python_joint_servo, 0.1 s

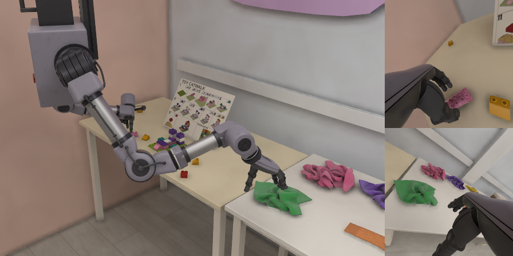R joints 23 23 87 24 -73 -1, 592 -425 195, 0 0 -100, 100 0 0, 96, tips 15 -12 123, 26 105 124, 5 106 125, -16 106 122, -40 102 103. L joints -15 28 92 -10 -79 97, 313 543 34, 0 0 -100, -4 -100 0, 49, tips 15 -15 124, 23 -78 126, 5 -79 125, -11 -40 66, -27 -38 59. Torso joints 528. Base. Camera -3 -1400 910, 30 86 -41, 95 -33 1
right.servo_j([0.396, 0.408, 1.525, 0.413, -1.279, -0.019])
right.gripper.move(0.096)
right.move_thumb(0.015, -0.012, 0.123)
right.move_index(0.026, 0.105, 0.124)
right.move_middle(0.005, 0.106, 0.125)
right.move_ring(-0.016, 0.106, 0.122)
right.move_little(-0.040, 0.102, 0.103)
left.servo_j([-0.268, 0.482, 1.614, -0.183, -1.375, 1.701])
left.gripper.move(0.049)
left.move_thumb(0.015, -0.015, 0.124)
left.move_index(0.023, -0.078, 0.126)
left.move_middle(0.005, -0.079, 0.125)
left.move_ring(-0.011, -0.040, 0.066)
left.move_little(-0.027, -0.038, 0.059)
torso.move(0.528)
base.move(0.000, 0.000, 0.000)

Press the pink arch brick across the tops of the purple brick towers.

right.servo_j([0.397, 0.407, 1.524, 0.412, -1.278, -0.020])
left.servo_j([-0.272, 0.483, 1.596, -0.183, -1.366, 1.720])
left.move_thumb(0.015, -0.014, 0.125)
